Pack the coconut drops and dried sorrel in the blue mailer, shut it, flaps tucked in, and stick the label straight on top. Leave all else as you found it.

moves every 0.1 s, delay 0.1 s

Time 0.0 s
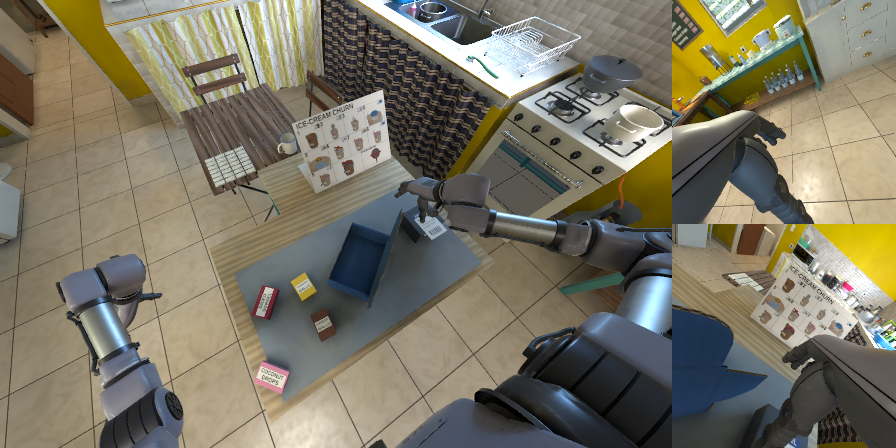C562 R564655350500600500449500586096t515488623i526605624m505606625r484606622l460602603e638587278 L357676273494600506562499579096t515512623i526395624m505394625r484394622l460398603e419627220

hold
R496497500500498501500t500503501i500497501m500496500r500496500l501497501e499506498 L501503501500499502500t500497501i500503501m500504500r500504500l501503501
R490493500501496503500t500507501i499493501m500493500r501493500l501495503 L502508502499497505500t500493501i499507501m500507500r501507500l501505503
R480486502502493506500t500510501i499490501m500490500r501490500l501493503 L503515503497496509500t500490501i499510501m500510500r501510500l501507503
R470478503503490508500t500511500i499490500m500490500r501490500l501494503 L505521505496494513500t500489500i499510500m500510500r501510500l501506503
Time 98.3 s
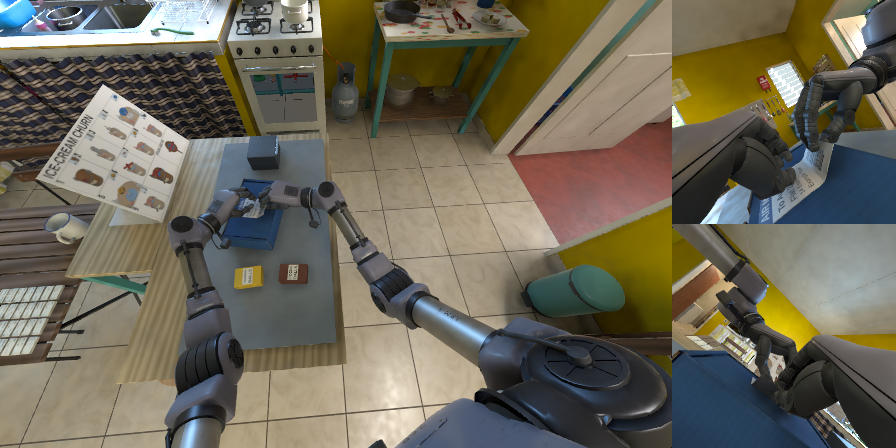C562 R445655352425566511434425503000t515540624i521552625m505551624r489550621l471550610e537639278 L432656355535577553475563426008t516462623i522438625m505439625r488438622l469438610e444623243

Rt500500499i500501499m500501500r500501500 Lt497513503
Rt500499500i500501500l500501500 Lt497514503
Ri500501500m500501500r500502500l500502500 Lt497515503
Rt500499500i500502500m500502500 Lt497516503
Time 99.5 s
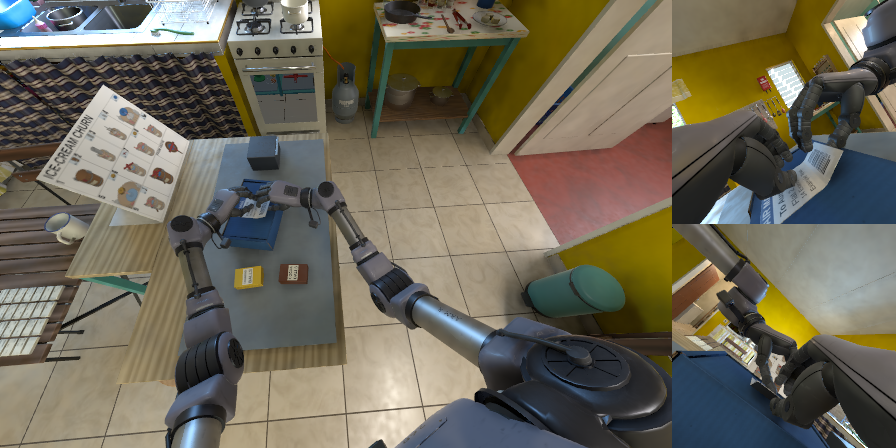C562 R445654352425565511435424503018t516530624i522563625m505563625r488563621l469562610e537638278 L432656356536576554475563426011t516465624i522438625m505439625r488438622l469438610e444623243

R502501499t498495501 Lt494521503
Ri500501500 Lt494521503
R503501499t498496501 Lt494521503
R508496499499500500500 Lt494522502
R513489498498500500500
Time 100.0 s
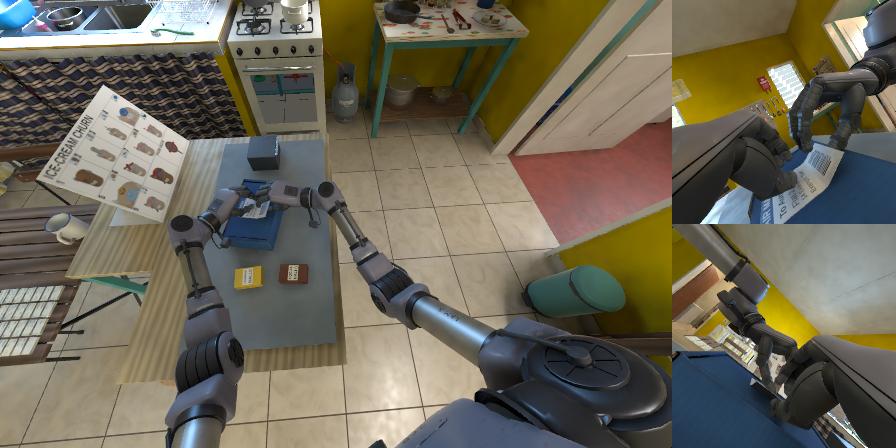C562 R445654352425565511435424503019t515529624i522563625m505563625r488564621l468565610e537639278 L432655356536576554475563427012t516466624i522438625m505439625r488438622l469438610e444623243

R518484498497501500500 Lt493522502
R519482498497500499500t499501500
R515484499497499494500t500504500
R509486500498497489500t501507499 Lt492522502
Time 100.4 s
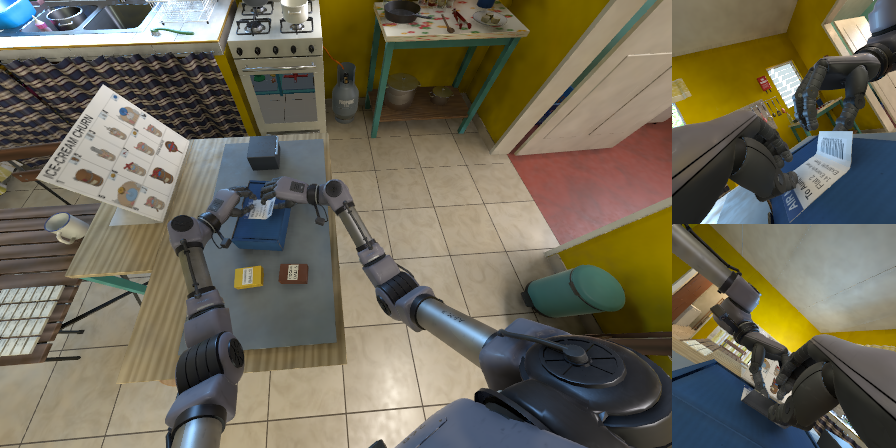C562 R451648351426567508433426506024t513524625i522564625m505563625r488564621l468565610e540641277 L432656356536576554475563426013t516467624i522438625m505439625r488438622l469438610e444623243

R501492500499496485500t501505499
R497494501500495482500t501503499 L500507497
R497495501500495481500 L498500494t493520502
R497495500500495481500 L497492489
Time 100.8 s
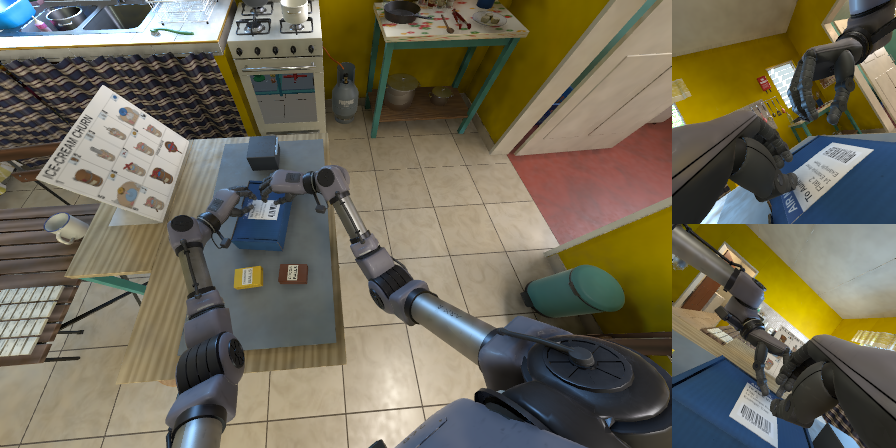C562 R452645351443582503418443503018t515530624i522564625m505563625r488564621l468565610e536637280 L432655356536576554475563426015t515469625i522438625m505439625r488438622l469438610e444623243

R497496500500495482500 L496484481
R496497500500495482500 L496480473t498509500
R497497501500496482500 L496479464t503491499
R497498502500496484500 L496483457t505483498
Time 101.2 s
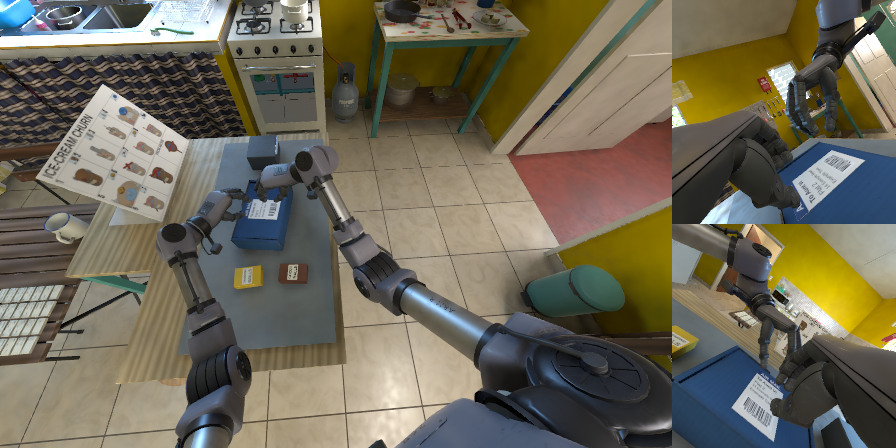C562 R452644352466594500406466497018t515530624i522564625m505563625r488564621l468565610e526628285 L430648347535577553475563426032t509486626i522438625m505439625r488438622l469438610e446630237

R497504503500497489500 L497486453t505484498
R497509504500498494500 L497488457
R499507502500499497500 L498490467
R500502501 L499493479
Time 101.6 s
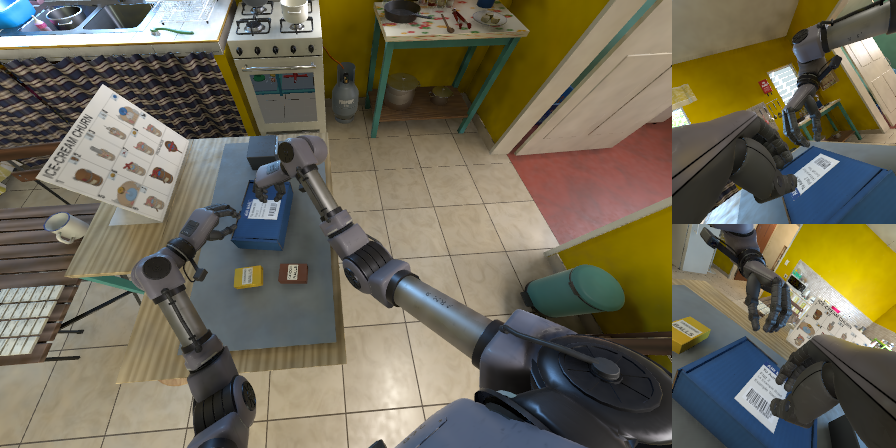C562 R451646353481598498402481493018t515530624i522564625m505563625r488564621l468565610e520621289 L428642328535577553475562426015t514469624i522438625m505439625r488438622l469438610e448640223

L500497489500501500500
hold
hold
hold
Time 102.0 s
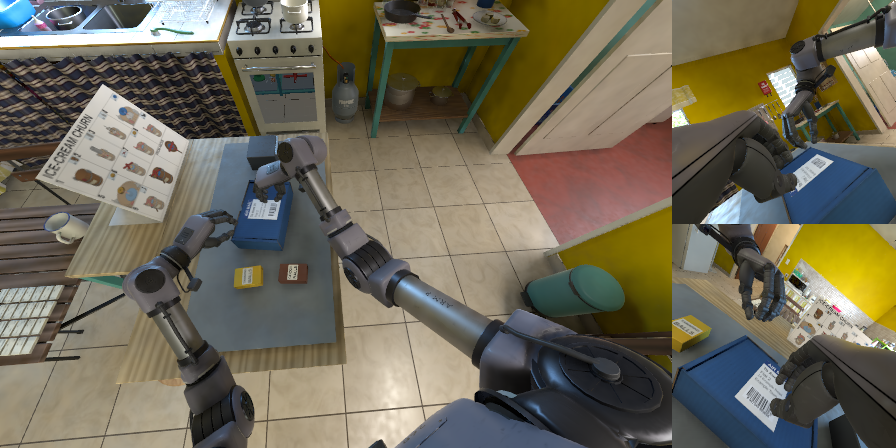C562 R452647353481598498402481493018t515530624i522564625m505563625r488564621l468565610e520620289 L428640324535577553475562426015t514468624i522438625m505439625r488438622l469438610e447643218

Rt504502500i500504501m500501500
Rt527513497i502524502m500512504r500505502l500501500
Rt546531485i505553492m500544504r498528503l498511500
Rt544547469i507563479m500571490r495550497l494529495
Rt520554459i505549474m500566479r493567477l490545485
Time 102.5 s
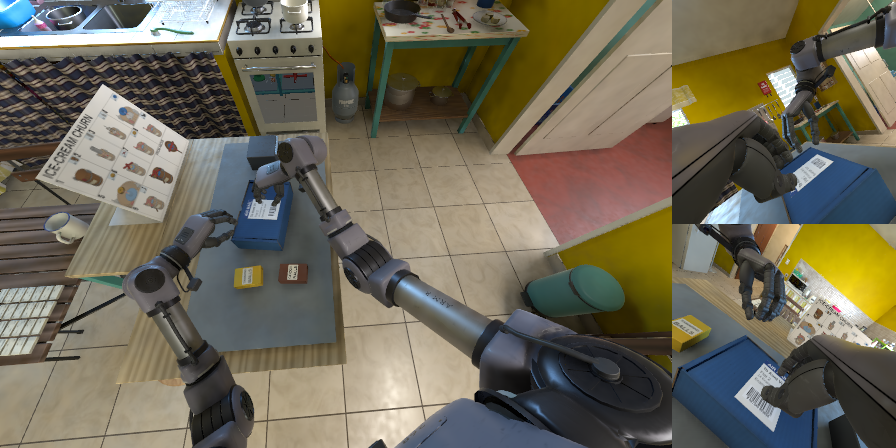C562 R452647353481598498402481493028t543543621i524590626m505580630r487573624l468568610e520621289 L428640324535577553475562426015t514468624i522438625m505439625r488438622l469438610e447643218

Rt496543465i503526481m500539479r495548477l491540481
Rt486526480i501511490m500515488
Rt490511493i501506494m500509491r499509492l498509492
Rt496504498m500507493r499505495l499506494
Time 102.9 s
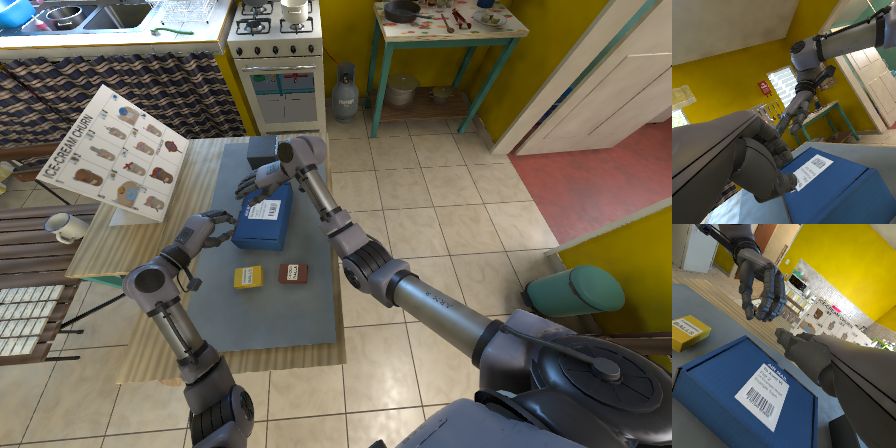C562 R452647353481598498402481493028t561600577i530640600m505646609r480639603l457616592e520621289 L428640324535577553475562426015t514468624i522438625m505439625r488438622l469438610e447643218

R500505500t497502499l499505495
R502515500500499500500m500502498
R504526500500498500500
R505533500501498500500 L500500500
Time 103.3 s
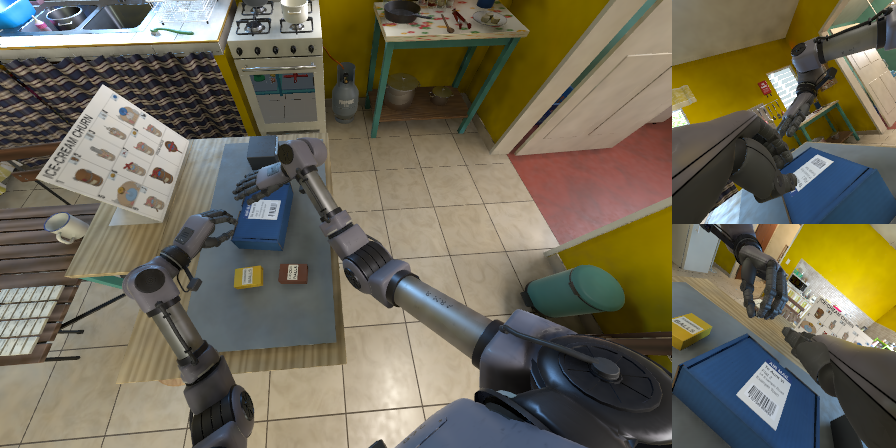C562 R452649353481598498402481492029t556604574i530643597m505653602r480644598l456622585e520621289 L428640324535577553475562426015t514468624i522438625m505439625r488438622l469438610e447643218

R505534501501498500500
R504531500
R503526500500499500500
R502520500
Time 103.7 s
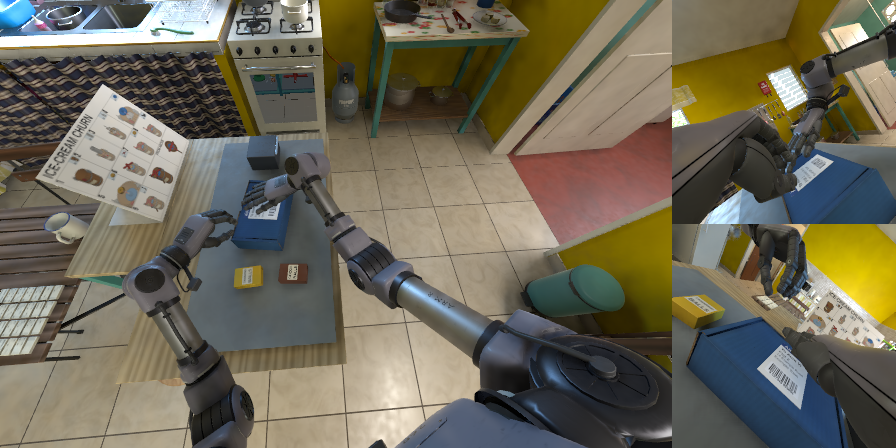C562 R454663353481598498402481489029t556604574i530643597m505653602r480644598l456622585e523623288 L428640324535577553475562426015t514468624i522438625m505439625r488438622l469438610e447643218

R503515500
R504513500
R508511500
R515508499
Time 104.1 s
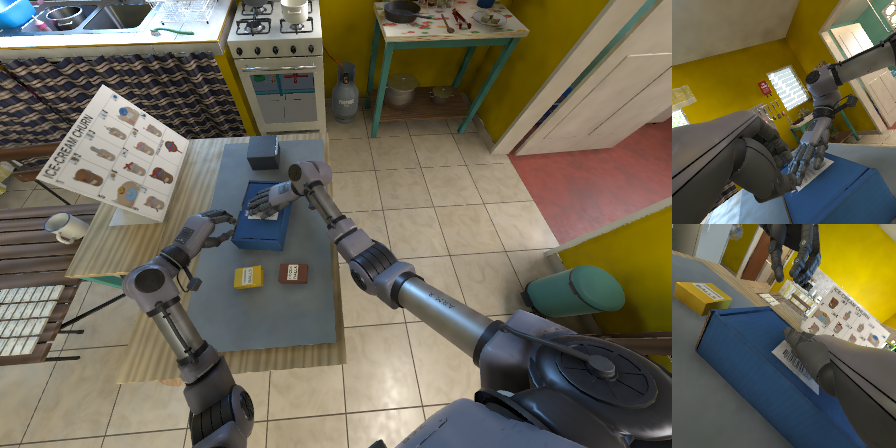C562 R455670353480598498403480489031t556604574i530644596m505655599r480645597l456622585e524624288 L428640324535577553475563426015t514468624i522438625m505439625r488438622l469438610e447643218

R521506498
R523505497i500497503m500496505
R523505497i500496504m500495506r500497503
R523505498m500494507
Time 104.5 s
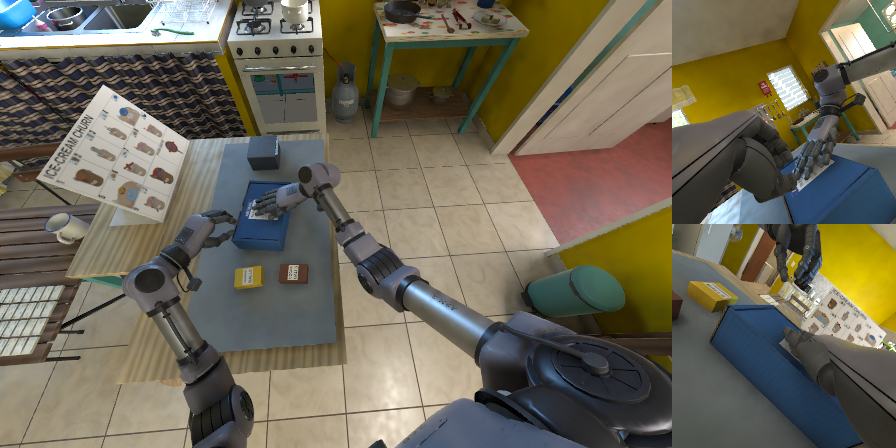C562 R461671353479598499403479489032t556604574i531646594m505657597r480647595l456622585e529629287 L428640324535577553475563426015t514468624i522438625m505439625r488438622l469438610e447643218

R523506498m500494508r500496504
R524506498m500493508
R523506497m500491510
R524507497
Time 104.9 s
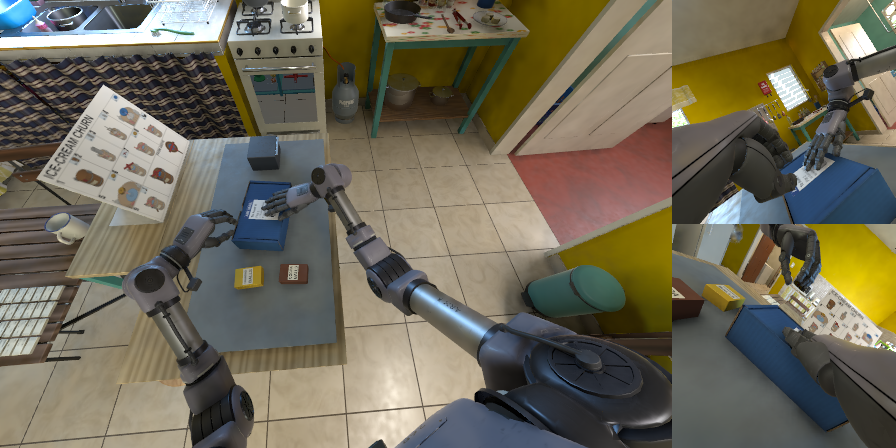C562 R469671352478598499403478489032t556604574i531645594m505657598r480646595l456622585e535633285 L428640324535577553475563426015t514468624i522438625m505439625r488438622l469438610e447643218

R523507497r500496505
R522507497i499496505m500490510
R518507497m500490511
Rr501495506
